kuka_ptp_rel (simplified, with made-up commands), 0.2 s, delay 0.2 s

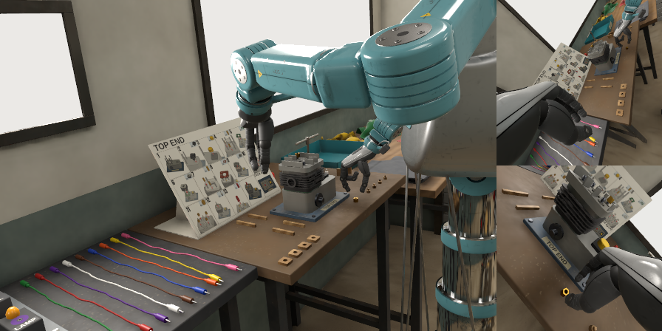R joints -4 50 -47 114 -9 -56 73, 304 -260 45, 0 0 -100, 100 -8 0, 16, tips 15 25 124, 15 68 125, 6 44 74. L joints 27 67 -33 118 82 -60 -20, 391 269 276, 0 0 -100, -57 82 0, 18, tips 15 -30 124, 21 -63 126, 4 -63 126. Torso joints 510. Base. Camera 85 1021 498, 39 -88 -26, -92 -38 -10

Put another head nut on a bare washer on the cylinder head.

R: PTP_REL {A1 -0.07, A2 -0.56, A3 -0.10, A4 -1.11, A5 -0.50, A6 0.71, A7 0.10}
R: GRIP(15.5)
L: GRIP(18.6)
